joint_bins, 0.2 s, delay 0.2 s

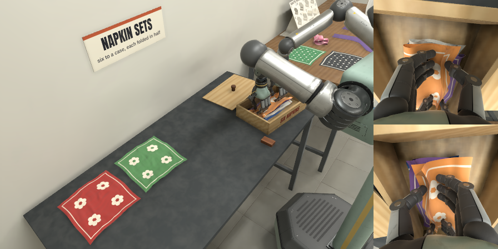R joints 113 16 -125 99 -60 20 -9, 517 -89 45, -5 -1 -100, -100 1 5, 20, tips 0 -28 145, 23 10 147, 0 10 147, -23 9 147. L joints 113 14 -124 99 -59 20 -7, 513 66 44, -5 0 -100, 100 0 -5, 20, tips 0 28 145, 23 -9 146, 0 -10 146, -23 -9 146. Torso joints 651. Base. Camera -189 1032 934, 63 -44 -64, -62 -78 -9

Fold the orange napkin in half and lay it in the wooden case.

128 128 128 128 128 128 128 41 128 128 128 128 128 128 128 128 128 128 128 128 128 128 128 128 128 128 128 40 128 128 128 128 128 128 128 128 128 128 128 128 128 128 128 128
